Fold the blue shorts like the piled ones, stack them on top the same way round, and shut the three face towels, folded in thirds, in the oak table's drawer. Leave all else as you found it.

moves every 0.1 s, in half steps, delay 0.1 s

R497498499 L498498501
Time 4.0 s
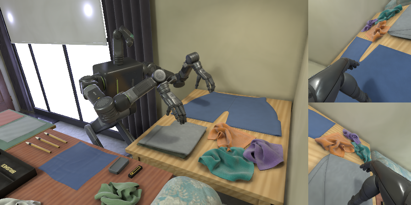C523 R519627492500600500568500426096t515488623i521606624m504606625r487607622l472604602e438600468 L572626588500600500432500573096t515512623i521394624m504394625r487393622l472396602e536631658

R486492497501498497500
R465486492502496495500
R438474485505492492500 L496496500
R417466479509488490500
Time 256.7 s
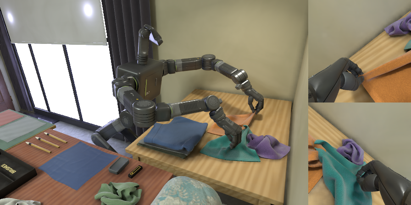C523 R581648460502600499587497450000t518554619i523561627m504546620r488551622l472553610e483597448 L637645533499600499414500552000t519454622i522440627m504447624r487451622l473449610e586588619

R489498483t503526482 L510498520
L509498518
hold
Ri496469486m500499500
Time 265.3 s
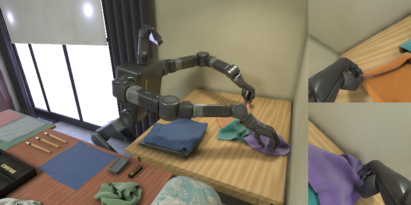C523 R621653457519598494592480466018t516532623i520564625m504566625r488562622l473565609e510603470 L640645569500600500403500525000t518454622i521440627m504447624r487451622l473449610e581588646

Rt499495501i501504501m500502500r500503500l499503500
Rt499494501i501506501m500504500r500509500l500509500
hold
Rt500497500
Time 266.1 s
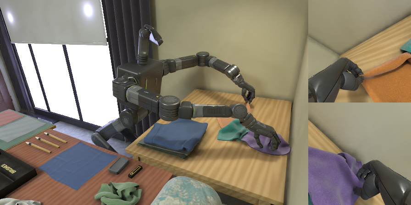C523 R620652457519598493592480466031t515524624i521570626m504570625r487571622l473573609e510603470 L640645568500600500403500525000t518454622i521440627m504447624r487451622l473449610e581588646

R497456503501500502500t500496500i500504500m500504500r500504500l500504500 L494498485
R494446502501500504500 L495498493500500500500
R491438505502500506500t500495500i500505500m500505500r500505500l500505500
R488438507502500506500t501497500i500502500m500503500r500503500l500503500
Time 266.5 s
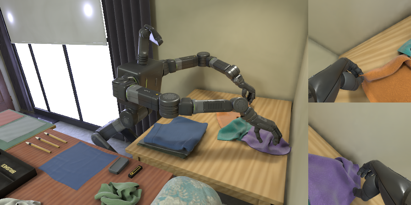C523 R620643458518598494592481466040t514520624i521574626m504574625r487575622l473577609e510599469 L639645566500600500403500525000t518454622i521440627m504447624r487451622l473449610e581588644

R486440508502500506500t501493500i500506500m500506500r500506500l500505500
R481448507503500507500t500497500i500502500m500502500r500502500l500502500
R478454511503502507500t500493500i500507500m500507500r500506500l500504500
R473460513503502507500t500498500i499502500m500502500r500502500
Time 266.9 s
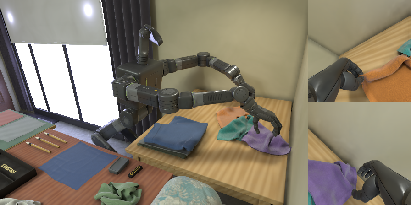C523 R618633459513599495593486465050t515514624i522579626m504579625r487580622l473582609e509593469 L639645566500600500403500525000t518454622i521440627m504447624r487451622l473449610e581588644

R468464517503502507500t500493500i499507500m500507500r500507500l500508500
R460466520504502509500t500498500i500502500m500502500r500503500l500504500
R453470527504504509500t500493500i500507500m500507500r500507500l500505499 L497496497
R451476528504504509500t500497500i500503500m500503500r500503500l500501500
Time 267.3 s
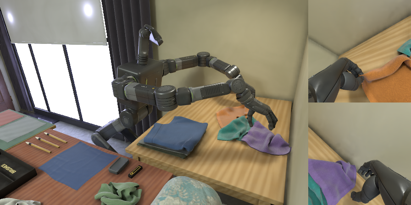C523 R612626463508600497593492464062t515509624i521585626m504585625r487586622l473588609e507588466 L639645566500600500403500525000t518454622i521440627m504447624r487451622l473449610e581588644

R456482524503502507500t500494500i500506499m500506500r500506500l500503499
R464488518502502506500l500503499
R478492511i500503500
R491496504501500502500
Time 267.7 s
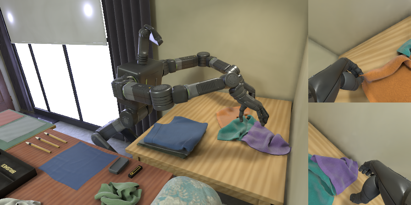C523 R604623468504600498592496462074t515502624i521592625m504592625r487592622l473591609e502585461 L639645565500600500403500525000t518454622i521440627m504447624r487451622l473449610e581588644

hold
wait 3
L496498500
L495498498
hold
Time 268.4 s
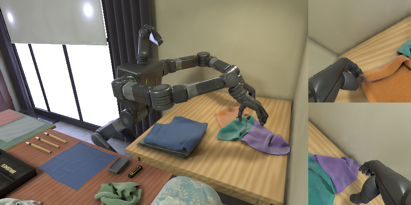C523 R604623468503600498592497462075t515502624i521592626m504592625r487592622l473592608e502585461 L639645565500600500403500525000t518454622i521440627m504447624r487451622l473449610e581588644

hold
L497496499
hold
Rt500499500m500501500l500503499
R507504502
R519514505t500499500i500501500m500501500r500501500
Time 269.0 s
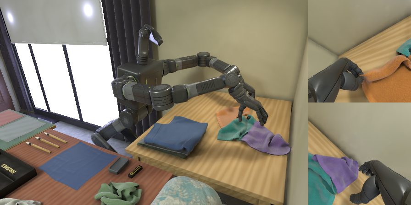C523 R604623468503600498592497462075t515502624i521592626m504592625r487592622l473592608e502585461 L639645565500600500403500525000t518454622i521440627m504447624r487451622l473449610e582588644

R534528510500498500500t500499500m500501500
R543540511500496500500t500499500i500501500m500501500r500501500l500501500
R545550510500494500500t500498500i500502500m500502500r500502500l500501499
R540556508
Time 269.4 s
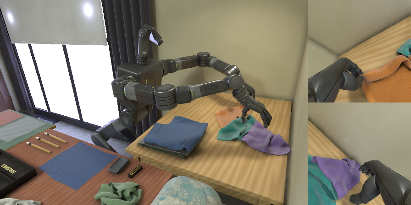C523 R611630469502600499593497463078t515500624i521593626m504593625r487593622l473594607e509589468 L639645565500600500403500525000t518454622i521440627m504447624r487451622l473449610e582588644

R531558507499496498500m500501500
R524562506
R516558502499498496500
R509550501500498496500
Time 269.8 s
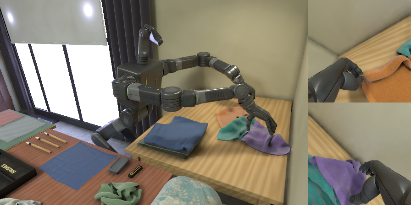C523 R617640471503600499594497466081t515499624i521594626m504594625r487595622l473592608e513593473 L639645565500600500403500525000t518454622i521440627m504447624r487451622l473449610e582588644

R503530501
R500512500
R497500499500500500500
hold
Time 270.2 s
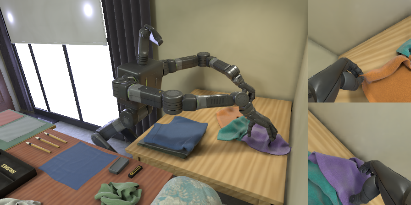C523 R619647471504600499594495467081t515499624i521594626m504594625r487595622l473592608e514597475 L639645565500600500403500525000t518454622i521440627m504447624r487451622l473449610e582588644

hold
R496502500
R496508500
R496514500
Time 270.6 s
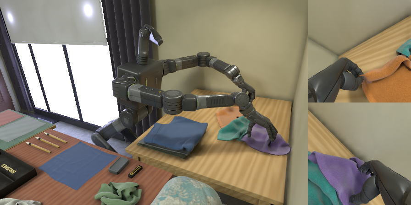C523 R618648471504600499594496467081t515499624i521594626m504594625r487595622l473592608e514598475 L639645565500600500403500525000t518454622i521440627m504447624r487451622l473449610e582588644

R498518501
R498520501
R498522501
R496520500
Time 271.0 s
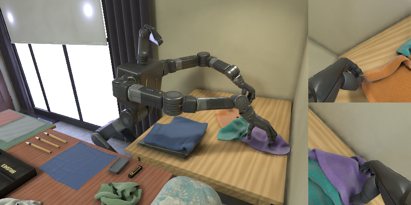C523 R619651471504600499594496467081t514499624i521595626m504594625r487595622l473592608e514599475 L639645565500600500403500525000t518454622i521440627m504447624r487451622l473449610e582588644

R496518500i500499500
Rt501501500
Ri500498500
hold
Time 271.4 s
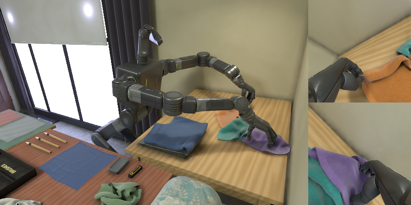C523 R619652471504600499594496467081t514499624i521595625m504594625r487595622l473592608e515600476 L638645565500600500403500525000t518454622i521440627m504447624r487451622l473449610e582588644

Rt502501501i500498500
hold
Rt501505501i500497500m500499500r500495500l499500500
Rt501514501i500493501m500497500r500494500l499499501
Rt501526499i500488501m500494500
Rt502533498i500485501m500492500
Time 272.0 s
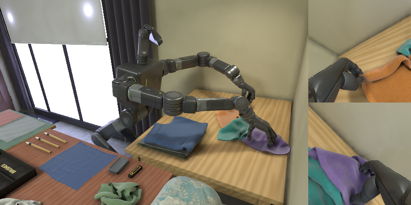C523 R618652471504600499594496467078t514500625i521593625m504593625r487591622l473590609e515600476 L638645565500600500403500525000t518454622i521440627m504447624r487451622l473449610e582588643

Rt503538493i499481499m500490499r500497500l500498500
Rt503524494i500483498m500488499r500492500l500493500
Rt501509497i500490498m500492499r500493500
Rt499488503i500501500m500501500r500498500l500499500
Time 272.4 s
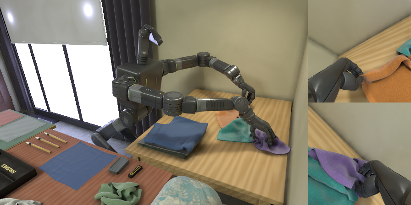C523 R619653471504600499594495467022t517539619i521575625m504579624r487584622l473585609e514601476 L639645565500600500403500525000t518454622i521440627m504447624r487451622l473449610e582588643

Rt498473505i500510501m500508501r500504500l500504500
Rt498469504i500513501m500509501r500505500l501502501
Rt499471502i500512500m500508501
Rt500475500i500508499m500503500l500501500
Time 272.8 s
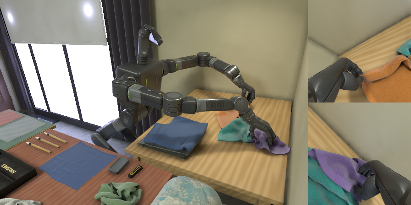C523 R619652471505600499594495467051t515519623i521584626m504586625r487587622l473587609e514600476 L638645565500600500403500525000t518454622i521440627m504447624r487451622l473449610e582588644

Rt500480499l499502499
Rt501485499m500499500
Rt500499501i500499501r500496500l500497500
Rt501520501i500490501m500496500r500495500l500496500
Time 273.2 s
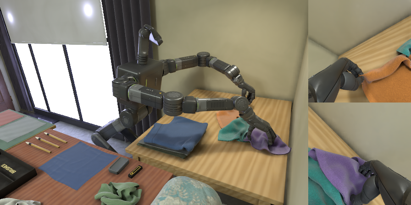C523 R619653471504600499594496467074t515500623i521589625m504588625r487587622l472589609e515600476 L639645565500600500403500525000t518454622i521440627m504447624r487451622l473449610e582588644

Rt502538497i500481499m500492499
Rt504552489i500475497m500488498
Rt504543486i500477495m500486497r500496500l500496500
Rt502521492i500483496m500485498r500490500l500490500
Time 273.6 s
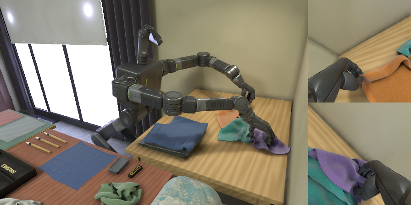C523 R618653471504600499594496467028t516533621i521572624m504579624r487582622l472584609e515600476 L638645565500600500403500525000t518454622i521440627m504447624r487451622l473449610e582588644

Rt500501501i500490498m500490500r500486500l500486500
Rt499492505i499494500m500495501r500487500l500487500
Rt499489505i499496500m500498501r500490500l500490500
Rt499489505i500498501m500499501r500493500l500494500
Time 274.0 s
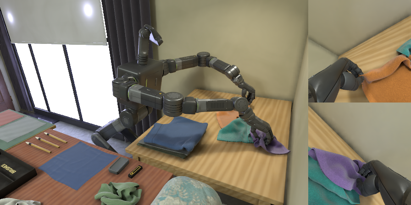C523 R619653471505600499594495467006t516544619i521564624m504566624r487567622l472569609e514601476 L639645565500600500403500525000t518454622i521440627m504447624r487451622l473449610e582588644

Rt499490504i500500501m500501501r500498500l500498500
Rt499486503i500507501m500506501r500507500l500507501
Rt499480503i500514501m500512501r500514500l500514501
Rt500480502i500516501m500512501r500514500l500514500
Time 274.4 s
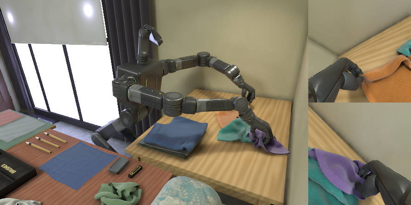C523 R619653471505600499594495467020t515532623i521565624m504569625r487567622l472570610e514601476 L639645565500600500403500525000t518454622i521440627m504447624r487451622l473449610e582588644

Rt500482501i500514500m500510500r500510499l500509499
Rt500485501i501509500m500504500
Rt500487501i501506500
Rt500489500m500499500
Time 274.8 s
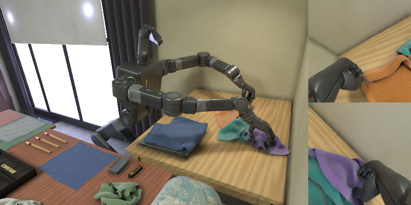C523 R619653471504600499594495467050t515516624i521581625m504580625r487580621l472581609e514600476 L639645565500600500403500525000t518454622i521440627m504447624r487451622l473449610e582588644

Rt500501500i500500501r500496500l500496500
Rt501514499i499494500m500497500r500495500
Rt502529495i499486499m500494499
Rt504539488i499479496m500490497
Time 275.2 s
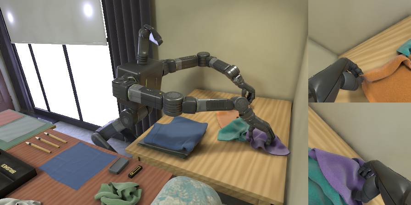C523 R619653471504600499594496467050t515515624i521581626m504579625r487577621l472578609e515601476 L639645565500600500403500525000t518454622i521440627m504447624r487451622l473449610e582588644

Rt503529491i500482497m500490498r500497500l500497500
Rt501509498i500491499r500494500l500494500
Rt499494504i500497500m500497501r500492500l501492500
Rt499491504i500498500r500493500l501493500
